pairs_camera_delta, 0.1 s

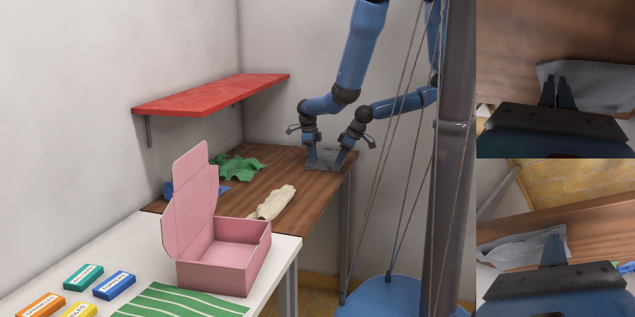R 419 11 1868, -34 82 45, -42 29 -86, 0. L 321 2 1922, 17 95 25, 42 -30 85, 10. Base. Camera 642, -5 -95 -31

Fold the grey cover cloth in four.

R: position x=+0 y=-25 z=+9 rotation rx=-1.7 ry=+1.1 rz=-3.1 grip=+20 | L: position x=-2 y=-26 z=+7 grip=+10 | base forward=+0 left=+0 turn_left=+0.0
